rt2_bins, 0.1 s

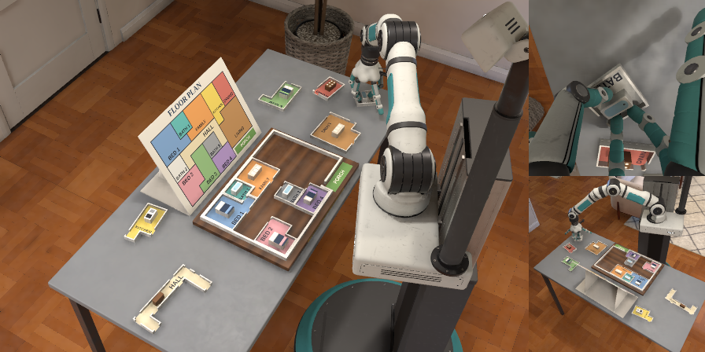R 170 -650 26, 0 0 -100, 97 26 0, 29, tips 0 -22 147, 111 -36 131, 13 18 147, -14 18 147, -113 -37 129. Base. Camera 238 1097 1505, 11 -66 -75, -99 -17 0

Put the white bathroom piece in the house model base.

0 128 128 128 128 128 128 224 128 129 128 128 128 128 127 127 128 129 126 128 128 128 128 128 128 128
